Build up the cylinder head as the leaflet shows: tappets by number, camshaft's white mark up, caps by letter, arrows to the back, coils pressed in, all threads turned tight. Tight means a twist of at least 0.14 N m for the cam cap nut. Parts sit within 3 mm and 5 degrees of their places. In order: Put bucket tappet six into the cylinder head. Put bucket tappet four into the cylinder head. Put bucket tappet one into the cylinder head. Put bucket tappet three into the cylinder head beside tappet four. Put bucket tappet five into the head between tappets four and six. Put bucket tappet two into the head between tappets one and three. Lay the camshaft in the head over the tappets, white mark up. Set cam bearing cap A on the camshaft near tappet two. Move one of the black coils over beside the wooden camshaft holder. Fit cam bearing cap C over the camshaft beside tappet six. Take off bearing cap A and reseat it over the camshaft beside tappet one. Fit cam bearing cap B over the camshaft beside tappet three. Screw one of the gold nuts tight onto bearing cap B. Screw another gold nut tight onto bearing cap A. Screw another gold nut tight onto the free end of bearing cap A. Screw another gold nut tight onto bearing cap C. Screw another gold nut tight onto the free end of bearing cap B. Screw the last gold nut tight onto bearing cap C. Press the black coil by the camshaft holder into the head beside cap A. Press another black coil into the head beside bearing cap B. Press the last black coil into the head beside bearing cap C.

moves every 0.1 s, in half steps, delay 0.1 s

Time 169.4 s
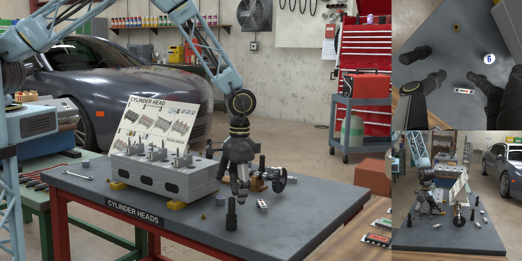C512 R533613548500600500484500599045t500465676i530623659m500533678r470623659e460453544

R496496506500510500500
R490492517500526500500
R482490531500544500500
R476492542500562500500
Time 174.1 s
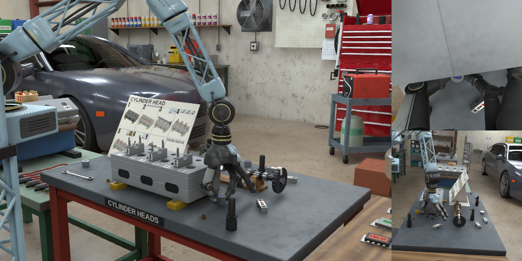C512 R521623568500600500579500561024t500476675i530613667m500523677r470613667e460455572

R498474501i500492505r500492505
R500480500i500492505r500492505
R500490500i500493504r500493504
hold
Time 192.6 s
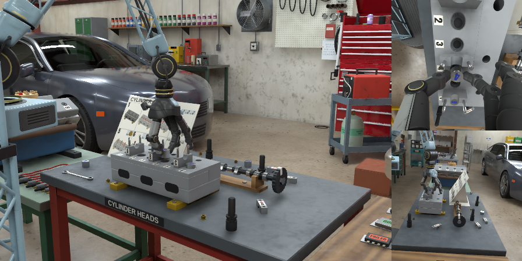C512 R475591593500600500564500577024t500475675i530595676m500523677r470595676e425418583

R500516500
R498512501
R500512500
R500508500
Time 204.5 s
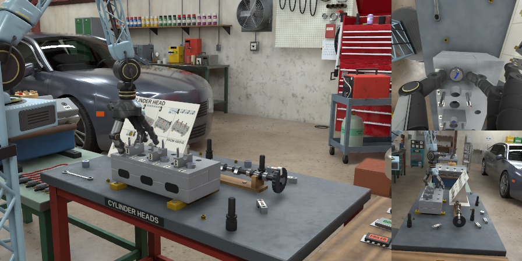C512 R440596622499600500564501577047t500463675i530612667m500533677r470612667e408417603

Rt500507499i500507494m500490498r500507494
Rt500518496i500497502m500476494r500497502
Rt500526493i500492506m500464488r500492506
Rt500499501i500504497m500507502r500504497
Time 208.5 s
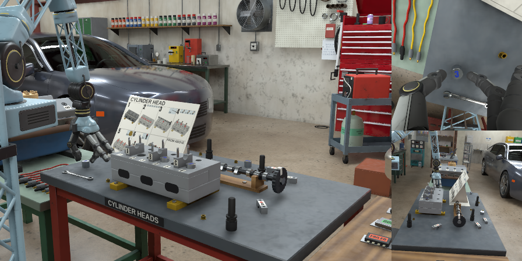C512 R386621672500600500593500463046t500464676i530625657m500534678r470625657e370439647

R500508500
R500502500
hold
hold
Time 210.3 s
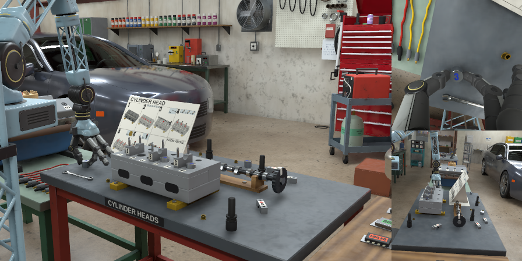C512 R386624671500600500593500463025t500475676i530622659m500523678r470622659e372441648

R500490500i500492506r500492506
R500486500t500523491i500492505r500492505
R500482500i500492505r500492505
R503464497500502500500i500492505r500492505
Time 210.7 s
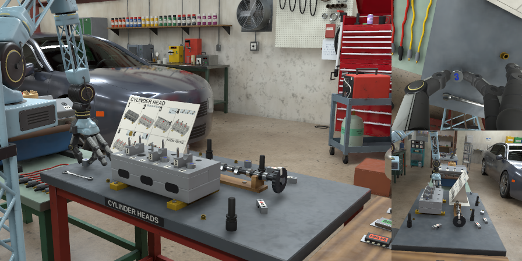C512 R386622671500600500593500463024t500475675i530611668m500522677r470611668e371440647

R509444490500506500500i500492505r500492505
R526422474500518500500i500492505r500492505
R543410461498530501500
R552404453498536501500
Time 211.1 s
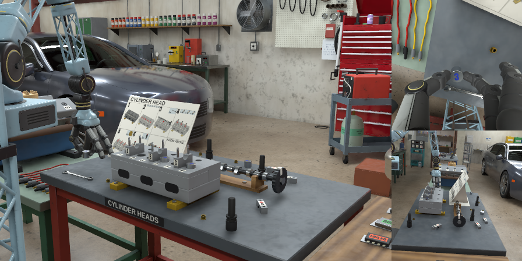C512 R389611669500600500590500457024t500475675i530601674m500522677r470601674e368431639

R554402452500538500500
R557404449500542500500
R562410445498544501500
R570422437498548501500
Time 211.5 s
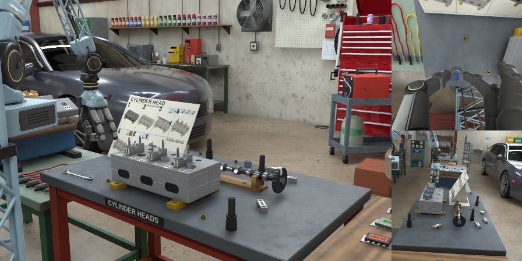C512 R400590659500600501574501433024t500475675i530598675m500522677r470598675e365416622

R578436432498554501500
R587454426497560499500
R591472420497562499500
R592486419497564499500
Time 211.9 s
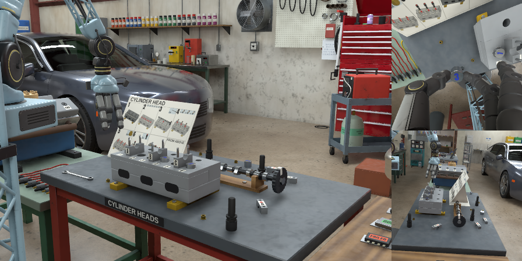C512 R416575644500600501542501409024t500475675i530598675m500523677r470598675e365408609

R594496419498566501500
R594500419498566501500
R594502419497564499500
R592506418497564499500
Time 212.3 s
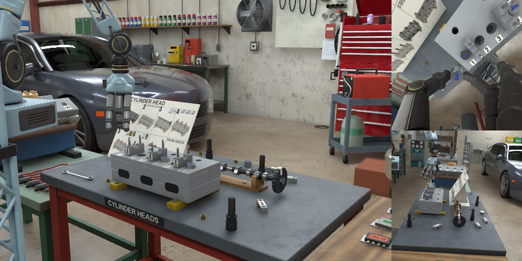C512 R436573626499600501495501400024t500475675i530598675m500523677r470598675e373408608

R590514418497564499500
R581534428499558498500
R568554440499548498500
R545562458499532498500
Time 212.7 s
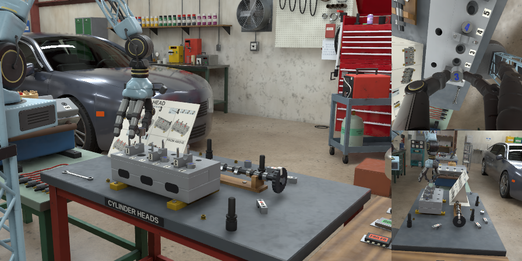C512 R453576611499600500454500411024t500475675i530598675m500523677r470598675e387414614

R525556477499518498500
R510538492
R502522499
R500512500500500500500
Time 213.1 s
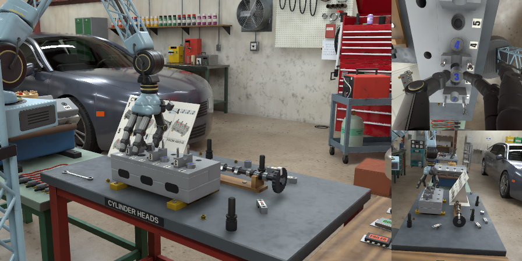C512 R462589603500600500436500423024t500475675i530598675m500523677r470598675e400423619

R500508500
hold
R498502501
hold
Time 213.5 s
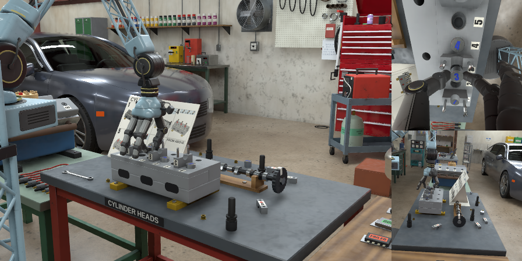C512 R462591603500600500436500423024t500475675i530598675m500523677r470598675e402424619

hold
hold
R500508500
R501518502
R503520501
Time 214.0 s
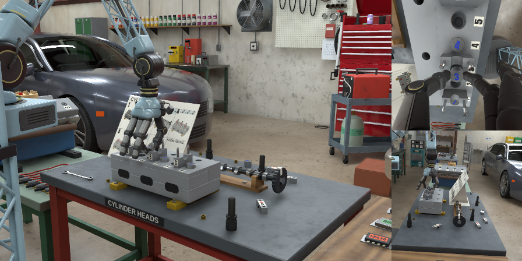C512 R462592603500600500436500423024t500475675i530598675m500523677r470598675e402424619

R502514499
R497510499
R498510501
R500506500
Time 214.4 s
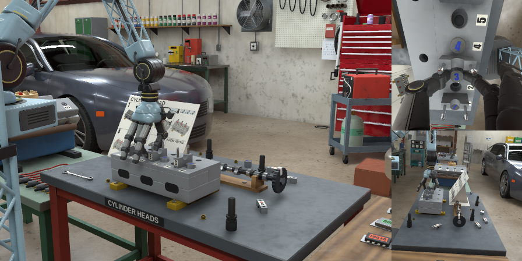C512 R462595603500600500436500423024t500475675i530598675m500522677r470598675e405426620

R500502500
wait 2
Rt500512496m500481493
Rt500499500m500499500
Rm500501500
Rt500499500
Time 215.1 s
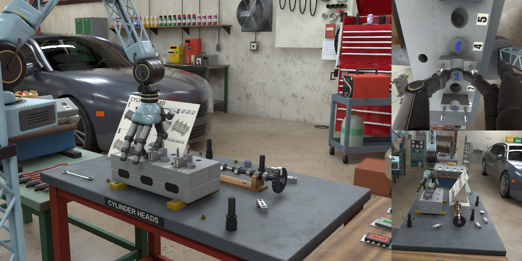C512 R462596603500600500436500423024t500475675i530598675m500523678r470598675e406426620

hold
Rt500499500m500501500
Rt500495500i500502499m500505500r500502499
Rt500490500i500514492m500510500r500514492
Rt500488500i500515491m500511500r500515491
Rt500489500i500514491m500510500r500514491
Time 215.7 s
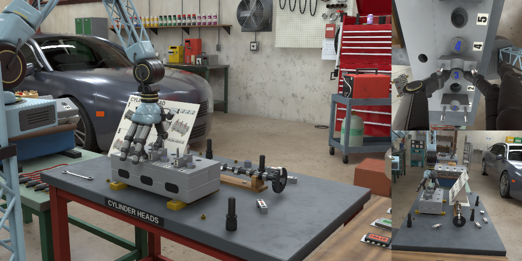C512 R462596603500600500436500423034t500470675i530602674m500528677r470602674e406426620

Rt500492501i500509493m500507501r500509493
Rt500498500i500512490m500501500r500512490
Rt500511498i500507494m500484497r500507494
Rt500521495i500498501m500470491r500498501
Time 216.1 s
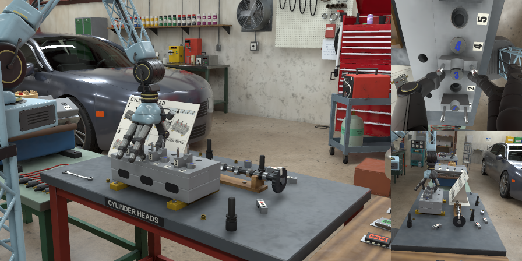C512 R462596603500600500436500423052t500461676i530617663m500536677r470617663e406427620

Rt500526493i500492506m500465488r500492506
Rt500495502i500504496m500512504r500504496
Rt500491503m500517505
Rt500489503m500519505
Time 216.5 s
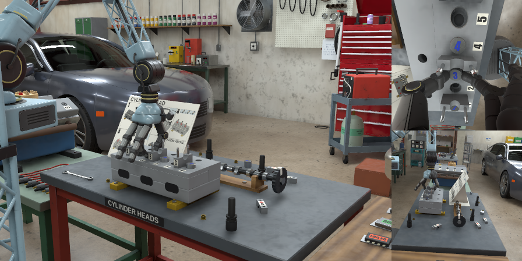C512 R462596603500600500436500423024t500472674i530616664m500520674r470616664e406427620

Rt500493502m500510502
hold
R499500498t500498500m500505501
R499498498m500504501
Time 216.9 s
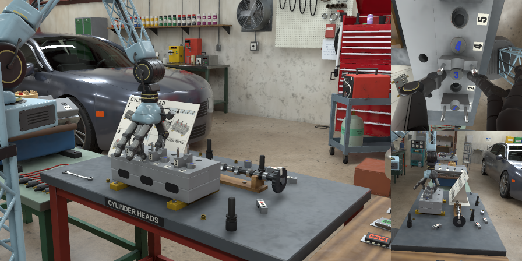C512 R462596603500600500436500423047t500464676i530624657m500534678r470624657e406426620

R500480500t500500499
R500452500t500501500m500501500
R498422501t500502500m500497499
R499398498m500496499
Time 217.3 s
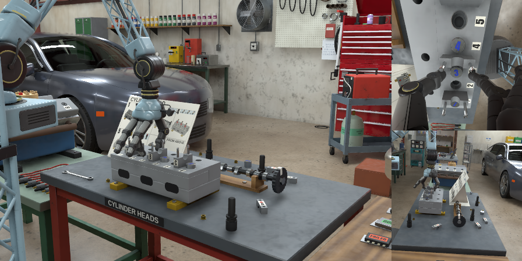C512 R462591603500600500436500423052t500463676i530624657m500538679r470624657e402424619

R499386507500498500500m500496499
R498384522500494500500
R495402552498486501500
R491428584498476501500
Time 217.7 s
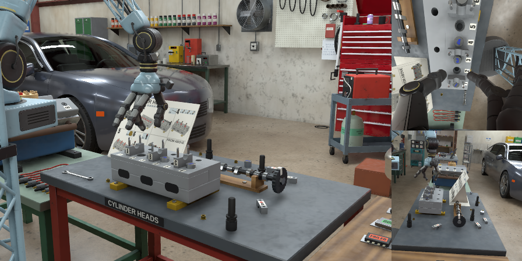C512 R462567605500600501438501422046t500464676i530624657m500534678r470624657e384412611

R490458610498470501500
R489480621500466500500
R488494626500464500500
R488498624500464500500
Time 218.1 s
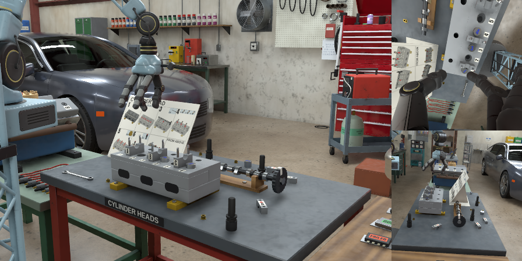C512 R460557623500600500452500412046t500464676i530624657m500534678r470624657e374411612

R488500624500466500500
R488500624503466501500
R489500621503466501500
R489500621502466499500
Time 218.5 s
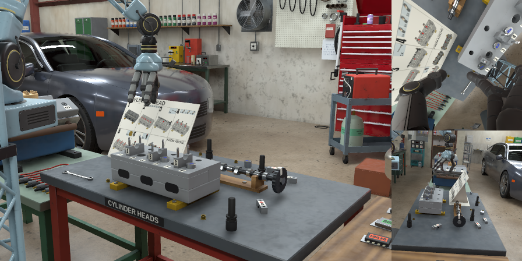C512 R458556650500600499477499403046t500464676i530624657m500534678r470624657e372416621

R488500624502466499500
R488500624503466501500
R491500620503466501500
R491500620502466499500
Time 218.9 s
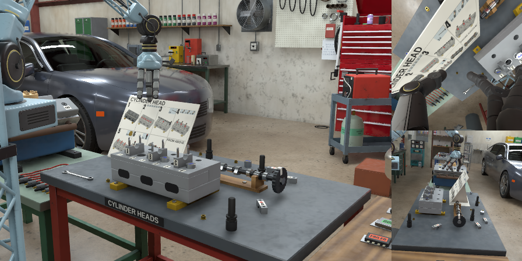C512 R454557680500600499506499400046t500464676i530624657m500534678r470624657e372423631

R487500622502466499500
R488500624502466499500
R489498623504466500500
R489500621504466500500
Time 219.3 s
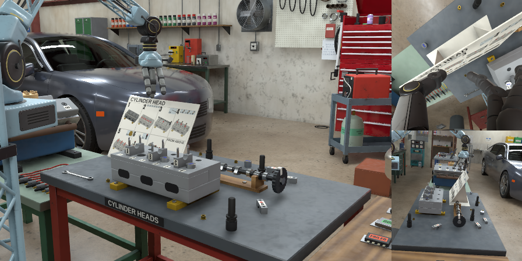C512 R452557707500600498531498405046t500464676i530624657m500534678r470624657e374433641

R491504620502468499500
R489510621502468499500
R490530614503468501500
R492558598503472501500
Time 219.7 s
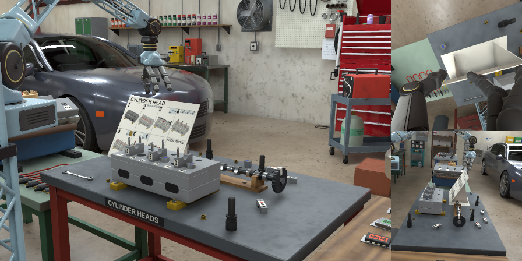C512 R449558733500600499554499416046t500464676i530624657m500534678r470624657e378447651

R495586573503480501500
R496608545502488499500
R499618520
R502624506504500500500
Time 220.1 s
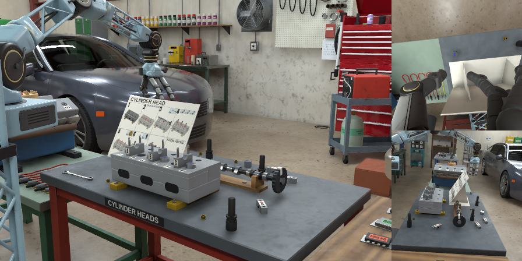C512 R448574750500600498567499426046t500464676i530624657m500534678r470624657e384466661

R503624501504500500500
R503620497
R501602497
R501578497e500548515
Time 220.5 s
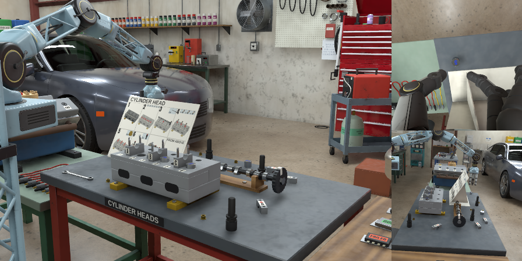C512 R448601751500600499568500427046t500464676i530624657m500534678r470624657e387480666

R502550499e496534510
R500528500e502518506
R502514499
R501508497
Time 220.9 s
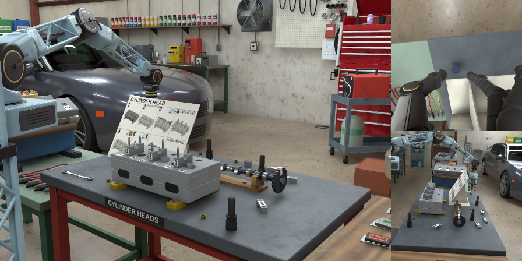C512 R448613751500600500568500426046t500464676i530624657m500534678r470624657e387488668

R499506498
R500504500
hold
hold
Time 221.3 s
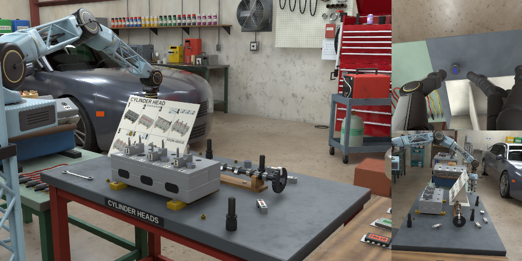C512 R448615750500600500568500426046t500464676i530624657m500534678r470624657e388489668

hold
R496516500
R491534499
R492540501
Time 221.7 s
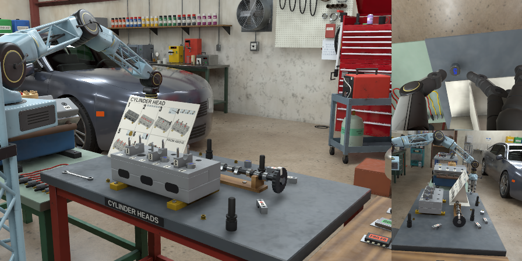C512 R447617750500600500568500426046t500464676i530624657m500534678r470624657e388490669

R496534500
R499524498
R500516500
R500508500
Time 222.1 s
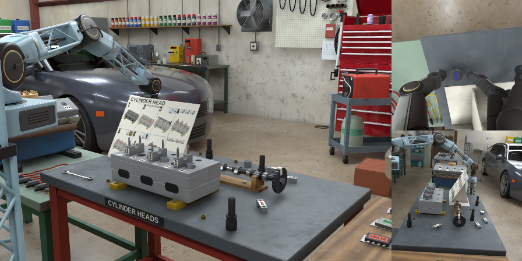C512 R447624750500600500568500426046t500464676i530624657m500534678r470624657e388494670

hold
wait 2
Rt500504500m500497500
Rt500506500m500495500
hold
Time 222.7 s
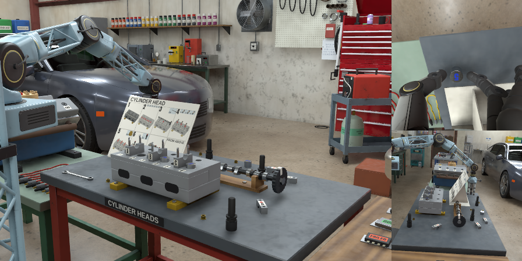C512 R447625750500600500568500426045t500465676i530624657m500533678r470624657e388495670

Rt500506500m500495500
Rt500506500m500495500
Rt500506500m500495500
Rt500506500m500495500
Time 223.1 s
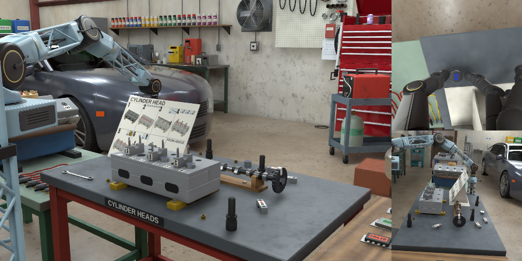C512 R447624750500600500568500426032t500472676i530624657m500527678r470624657e388495670

Rt500501500m500499500
Rt500509497i500499502m500487496r500499502
Rt500517493i500496504m500474489r500496504
Rt500524489i500493506m500464483r500493506
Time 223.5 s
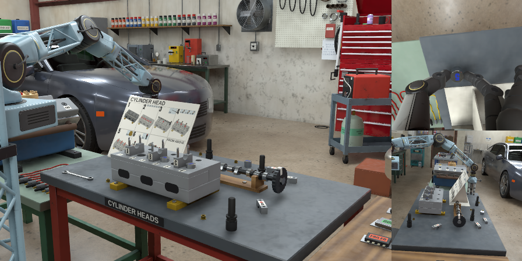C512 R447624750500600500568500426026t500475676i530625657m500525678r470625657e388495670

Rt500523490i500493506m500466484r500493506
R500496500i500492506m500465484r500492506
R500492500i500492506r500492506
R500486500i500492506r500492506
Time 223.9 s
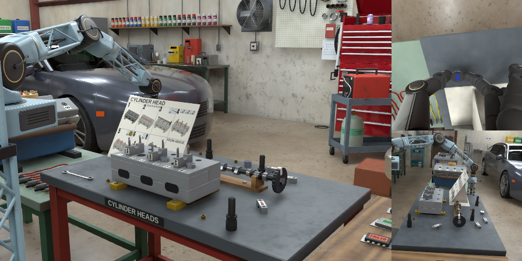C512 R447624750500600500568500426024t500477675i530617663m500524677r470617663e388495670

R500484500i500492505r500492505
R500470500i500492505r500492505
R500448500i500492505r500492505
R500420500i500492505r500492505
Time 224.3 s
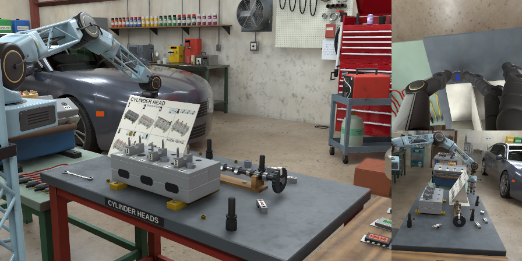C512 R447619750500600500568500426024t500477675i530606671m500524677r470606671e388492669

R499400498
R500384500
R499378498
R499378498
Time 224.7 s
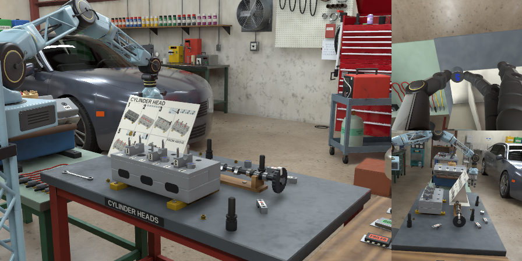C512 R447597750500600501568500426024t500477675i530599675m500524677r470599675e385478666

R500380500
R500380496498502501500
R502380488
R507388469498508501500
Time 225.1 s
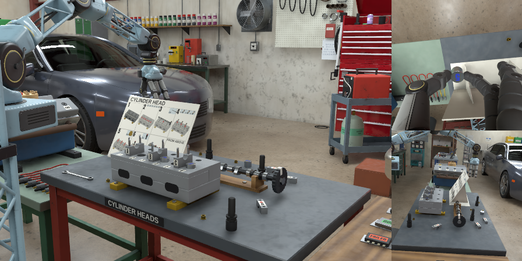C512 R447574750500600500567500426024t500477675i530599675m500524677r470599675e383465661

R515404440498514501500e481428463
R521430414500520500500
R523458396500526500500
R525482386498528501500
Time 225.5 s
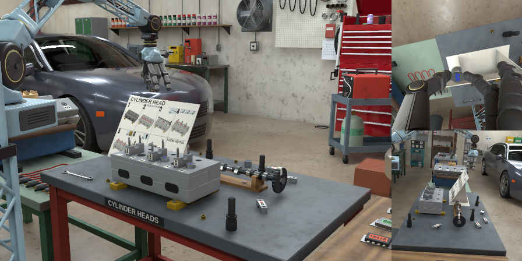C512 R449553738500600501560500420024t500477675i530599675m500524677r470599675e379448652

R528494383498528501500
R527500381498530501500
R527500379498530501500
R527502381498528501500
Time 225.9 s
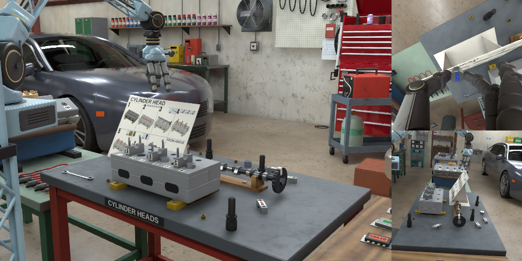C512 R455551710500600501538501408024t500477675i530599675m500524677r470599675e376434641

R528502383497528499500
R528500383497530499500
R528498383498530501500
R527500381498530501500
